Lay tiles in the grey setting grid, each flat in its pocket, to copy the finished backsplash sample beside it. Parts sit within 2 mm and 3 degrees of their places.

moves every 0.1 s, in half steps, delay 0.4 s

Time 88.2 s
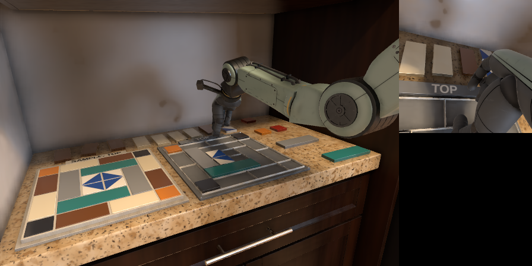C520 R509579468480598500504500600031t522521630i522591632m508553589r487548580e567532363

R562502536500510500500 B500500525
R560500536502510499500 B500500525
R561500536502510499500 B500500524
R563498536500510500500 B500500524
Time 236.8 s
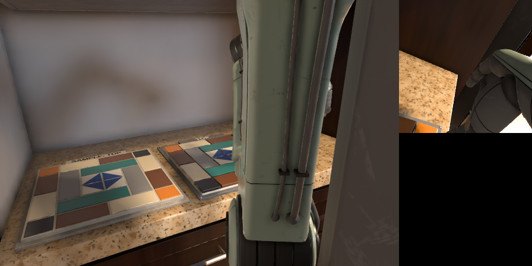C520 R563551410522594527592471525061t520501648i519611650m508552590r487548580e518562317

hold
hold
hold
hold
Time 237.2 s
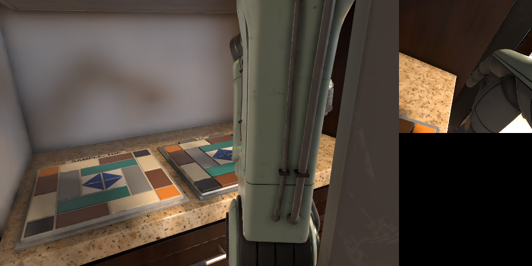C520 R563551410522594527592471525061t519502649i519611650m508552590r487548580e518562317

hold
hold
hold
hold
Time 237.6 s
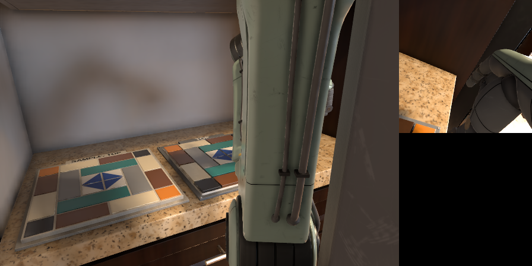C520 R563551410522594527592471525061t519502649i519611650m508552590r487548580e518562317

hold
hold
hold
hold
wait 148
done
